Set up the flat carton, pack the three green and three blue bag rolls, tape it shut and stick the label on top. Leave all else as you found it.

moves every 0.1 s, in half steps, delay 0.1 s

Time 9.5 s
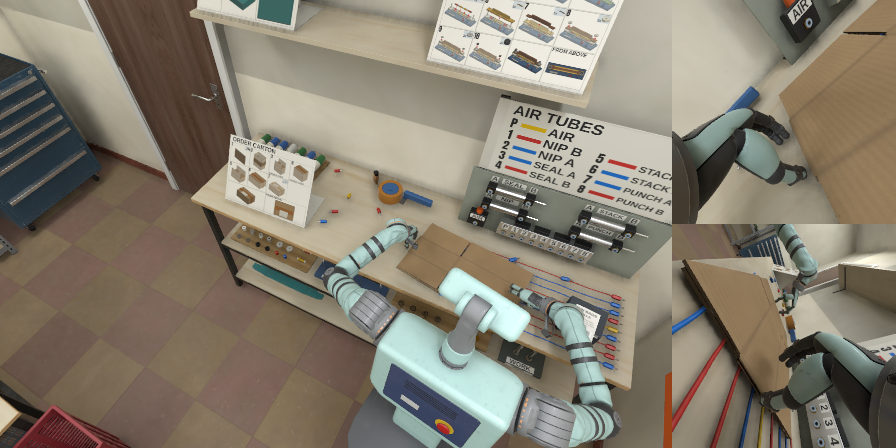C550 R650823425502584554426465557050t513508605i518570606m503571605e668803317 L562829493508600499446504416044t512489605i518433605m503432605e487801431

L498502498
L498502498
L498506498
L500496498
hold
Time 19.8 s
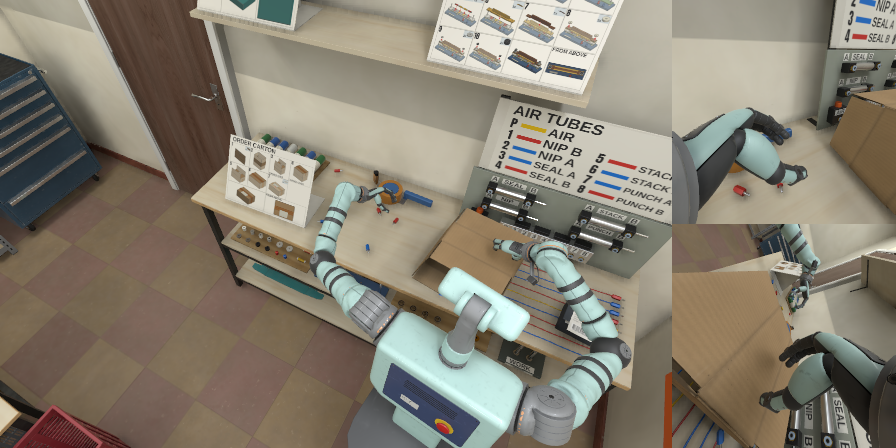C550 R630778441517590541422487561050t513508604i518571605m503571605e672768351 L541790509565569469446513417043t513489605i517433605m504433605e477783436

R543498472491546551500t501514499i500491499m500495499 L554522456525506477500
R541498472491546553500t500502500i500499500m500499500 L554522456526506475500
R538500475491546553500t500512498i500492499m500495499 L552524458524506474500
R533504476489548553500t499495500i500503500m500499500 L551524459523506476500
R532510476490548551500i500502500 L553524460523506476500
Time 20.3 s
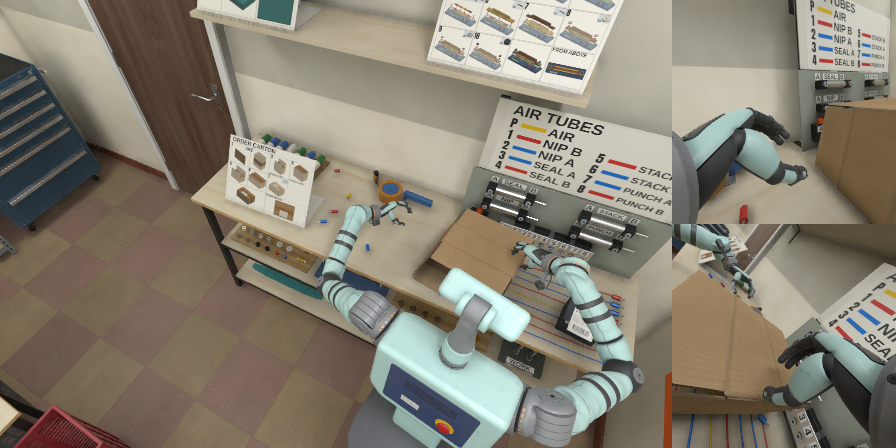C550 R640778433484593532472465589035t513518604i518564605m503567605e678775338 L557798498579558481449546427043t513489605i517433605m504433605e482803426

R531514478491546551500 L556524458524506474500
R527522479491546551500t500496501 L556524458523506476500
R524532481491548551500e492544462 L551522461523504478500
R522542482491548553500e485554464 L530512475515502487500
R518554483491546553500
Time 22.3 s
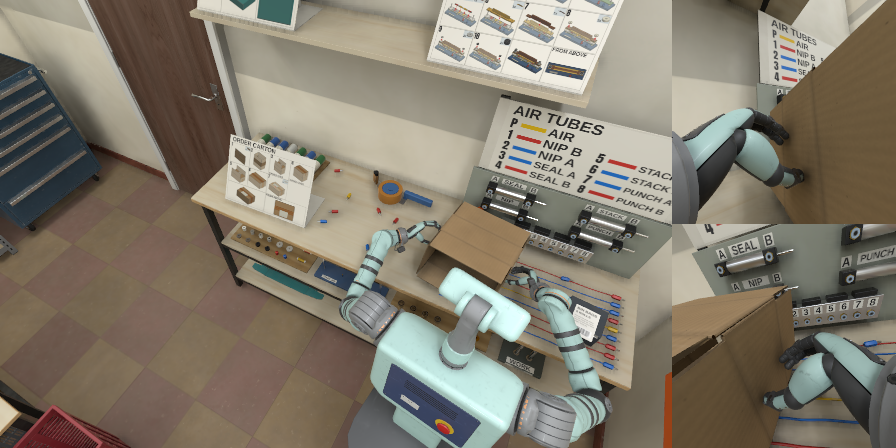C550 R640802434432555548565516574044t510511604i517568605m503567605e666803327 L582802479587543476453559435044t509489604i517433605m504433605e500820413

R507454497477502542500t506499500i502498500 L513454488454508515500t509499500
R507460497477502540500t507499500 L515460487454508515500t509499500
R505466497475504540500i503499500 L515464485452506513500
R503470496475506540500t507501501 L513470484453504511500t508500500
R501476496475508540500 L513476484453502511500
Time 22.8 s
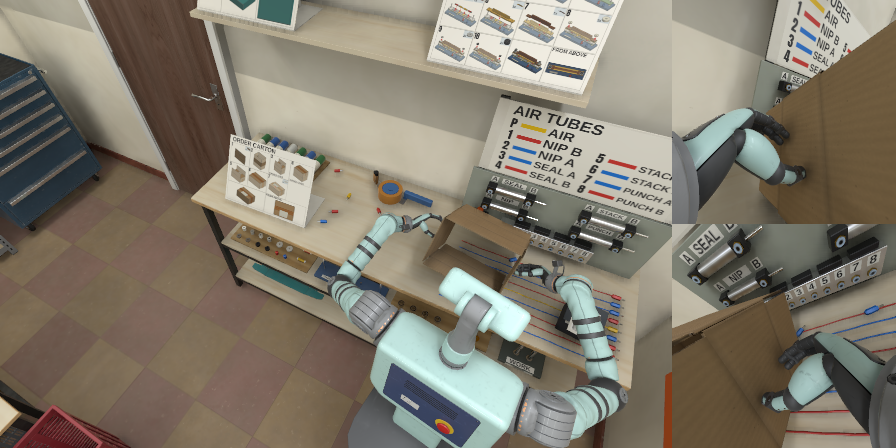C550 R643792433416537540555552565045t511510604i517567605m503567605e673792331 L584792477580539454443524421043t512488604i518432606m504433605e491807427

R501482496474510538500 L514482482452500513500e496468528
R501486496472510537500t506502501 L516486483452500513500i501501500
R501492496472512535500e501488513 L516492483453498511500t506501501
R501498496470514535500t506503500 L514498480453496511500i501502500
R499504496469514532500t505504500i500501499 L514504480453494511500t504502501
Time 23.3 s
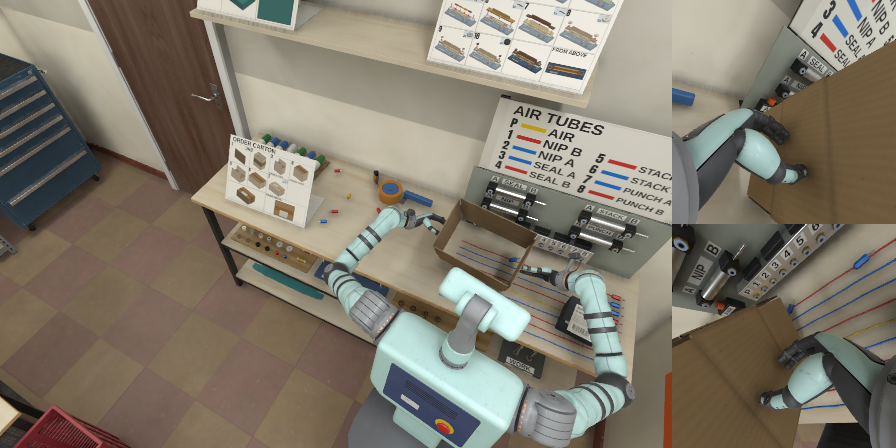C550 R646788432410513542532585541046t513508605i519566606m503567605e675787332 L586788474577522440444477420043t515488604i518431605m504433605e488798434

R499510494467514530500t503502500i499500499 L514510480455494511500i501503500
R497516495468514528500t500507500i499497500m500499500 L512516480455492511500t502502500
R496522497466516526500t500503500i499501500m500501500 L512522482454490513500t501502500
R496526497467516524500t500504500 L511526484459490512500t500502500
R495528497472512519500 L509528486467492510500t499502500
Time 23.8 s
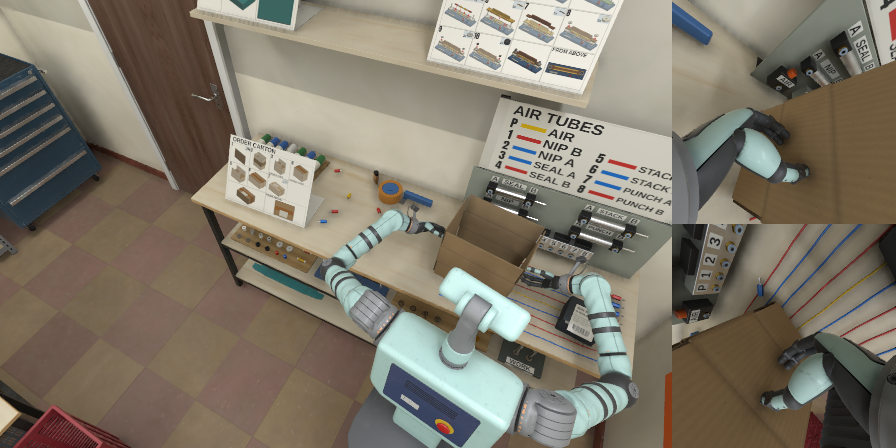C550 R648793430415501553507599510044t512510604i518566605m503567605e676785331 L588793472581504441455439435044t516489605i518432605m504433605e485793436

R492520498482506509500 L509522487480496506500t499501500i500502500
R494512499 L506510493t499501500
R504504493t501505500 L494502501t499501500i499502500m500499501
R517496485503498495500 L482492509504500499500
R531474480520492484500t500501500 L472472519522506494500t499499500i499500500
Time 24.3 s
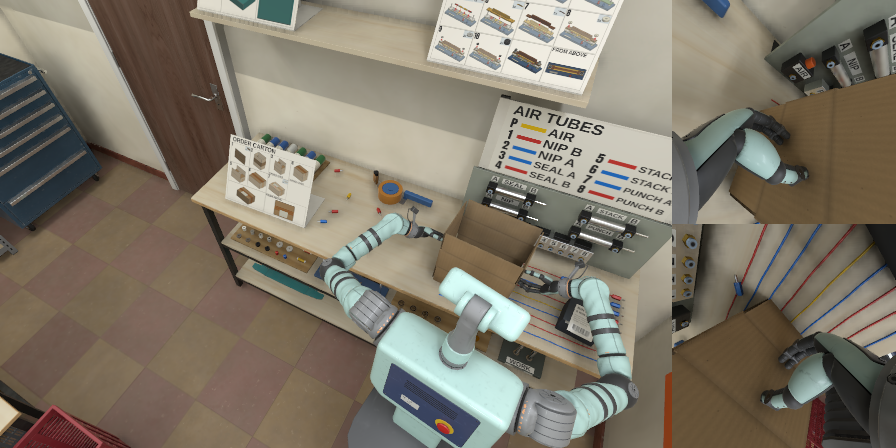C550 R649798429417501556501600500043t513512604i518568605m503568605e676785331 L587798472582500443459430441044t514490605i518434605m504432605e484793435

R535454479537484469500e506500481 L467456524541510490500t499499500i500498500
R525452487544484456500t500498500 L480452516543508490500m500501500
R510456500547486450500 L498454508538506496500
R503456507547488450500 L505454505535506497500
R500456508547488450500 L507456504535504497500
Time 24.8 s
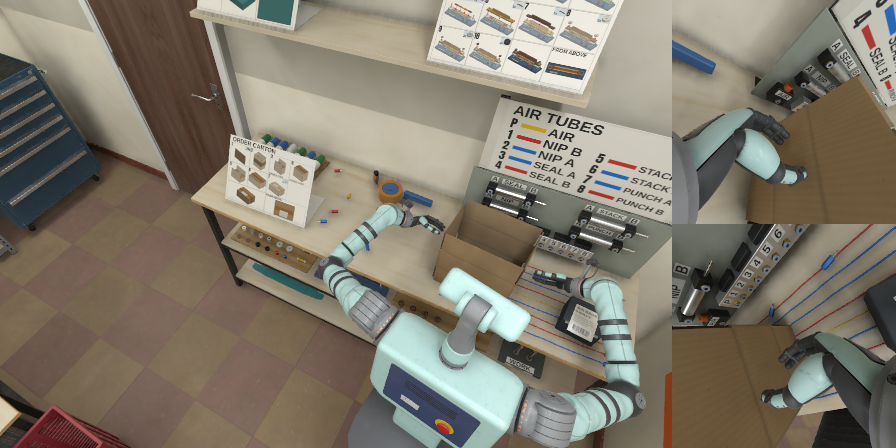C550 R656788426413514547534586537044t513511604i518568605m503568605e678785326 L583788476578515440451456425044t513489605i518433605m504432605e483791436

R501456506547488450500e490520500 L508456502535504497500
R501456504547490450500e487526501 L506456501533504499500
R501456504547490450500 L506458501533504499500
R499458506547488450500 L506458501535504497500
R501458506547488450500 L506456501535504497500
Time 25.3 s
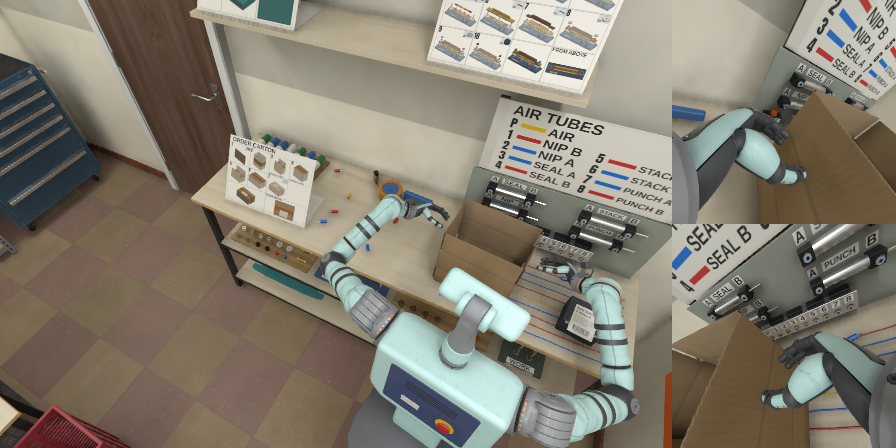C550 R656777429420534548559537572044t513511604i518568605m503568605e676790325 L585777478576533445447484417044t513489605i518432605m504433605e485788439

R501462504544490454500 L506460501531504498500e519498508
R500476500528494471500 L504474501519502498500
R498490498
hold
hold
R475488521497500495500 L532488484503502507500t500503500i500497500m500497500
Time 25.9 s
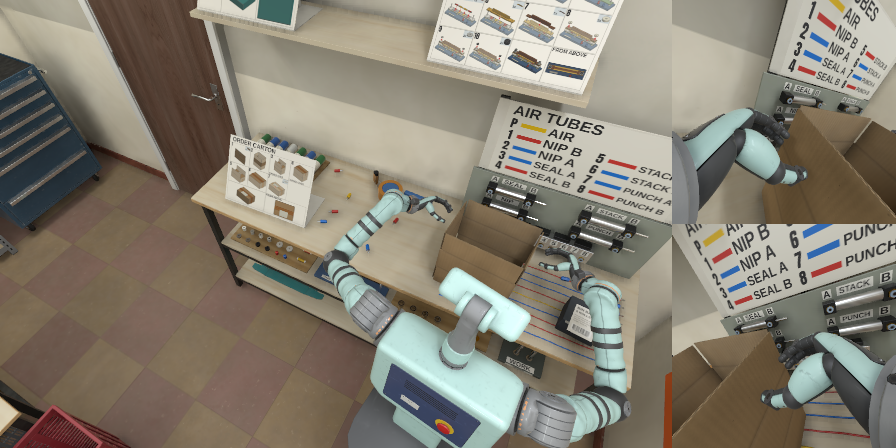C550 R657771430427543554559500580044t513511604i518568605m503568605e673794325 L586771479576542450445501416044t513489605i518432605m504433605e488787440

R450482543492502488500 L561482470507502514500t500508500i500491500m500491500
R444492544484502480500e495468566 L565492464514500523500t500513500i500486500m500486500
R446506536477502471500 L555506462520498531500t500512500i500488500
R451520531474504466500 L546518463525498536500t500510499i500492499
R456530528473504464500 L542530466527498538500i500498500
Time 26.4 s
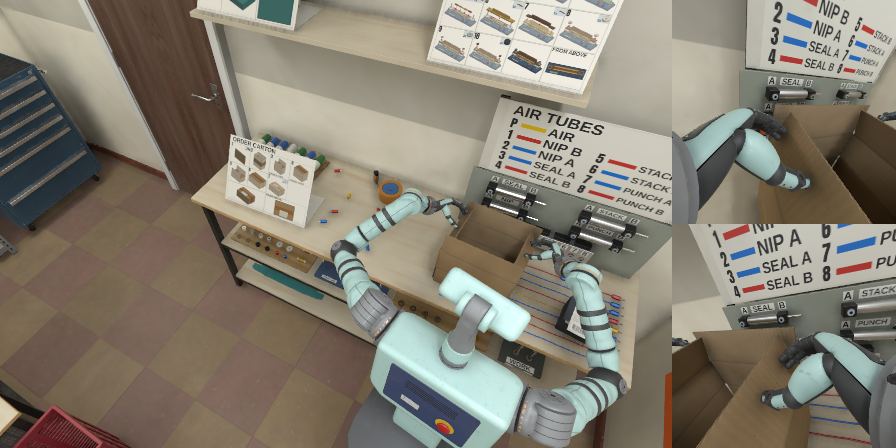C550 R647770438433556550560501580044t513511604i518568605m503568605e673787338 L597770473569556453444499417063t512498605i518422606m504423606e495779446

R463542521471502461500 L536542473526498540500t501503500
R472550517469502461500 L529552479526498542500t501502500
R488558510468502459500 L515558489528498544500t500499500e545488509
R502560500466500458500m499500501 L500558500529500547500t500497500m498501501
R515550489464500458500m499501502 L486550509527500546500
